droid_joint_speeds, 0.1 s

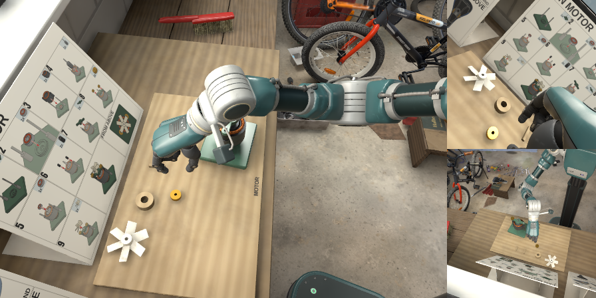R joints 39 22 -38 102 33 -82 16, 574 -27 116, -1 0 -100, 89 45 -1, 21, tips 15 22 124, 15 72 126, 6 44 74, -10 40 66, -21 39 60. Torso joints 766. Camera 365 280 721, 19 -53 -83, -93 -37 3

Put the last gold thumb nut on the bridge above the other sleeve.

[-0.21, -0.06, -0.10, -0.25, -0.18, 0.39, -0.06, 0.78, 0.000, 0.000, 0.000, 0.000, 0.000, 0.000, 0.000, 0.000, 0.000, 0.000, 0.000, 0.000, 0.000, 0.000, 0.000, 0.000]
